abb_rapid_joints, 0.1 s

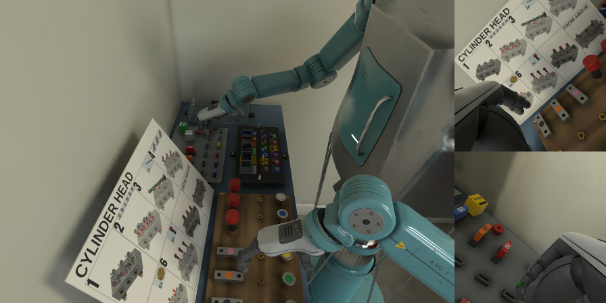R joints 19 28 -32 94 5 -58 43, 510 -241 50, 10 -1 -100, 99 -10 10, 0, tips 15 39 124, 16 54 125, 6 44 63. L joints -20 28 1 144 15 -82 22, 306 274 147, -3 0 -100, -100 0 3, 96, tips 15 12 123, 21 -106 124, 4 -106 125. Torso joints 416. Base. Camera 374 547 647, 6 -76 -64, -100 -8 0
T_ROB_R: MoveAbsJ [18.7,28.4,-32.1,93.7,4.7,-58.4,43.1], vmax, fine, tool0;
T_ROB_R: g_MoveTo 0.0;
T_ROB_R: Set_thumb [15.3,38.6,123.9];
T_ROB_R: Set_index [16.4,53.9,125.4];
T_ROB_R: Set_middle [6.5,44.5,63.1];
T_ROB_L: MoveAbsJ [-20.1,28.2,1.3,143.9,15.5,-82.5,21.9], vmax, fine, tool0;
T_ROB_L: g_MoveTo 96.0;
T_ROB_L: Set_thumb [15.1,12.0,123.1];
T_ROB_L: Set_index [21.2,-105.7,124.2];
T_ROB_L: Set_middle [4.1,-106.2,125.3];
Set_torso [416.5];
Set_base [0.0,0.0,0.0];

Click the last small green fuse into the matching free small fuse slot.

T_ROB_R: MoveAbsJ [14.2,32.5,-30.1,103.7,5.7,-62.9,44.1], vmax, fine, tool0;
T_ROB_R: Set_thumb [16.3,48.0,121.3];
T_ROB_R: Set_index [17.6,44.6,122.2];
T_ROB_R: Set_middle [6.5,44.7,62.7];
T_ROB_L: MoveAbsJ [-20.2,28.2,1.3,143.9,15.4,-82.5,21.9], vmax, fine, tool0;
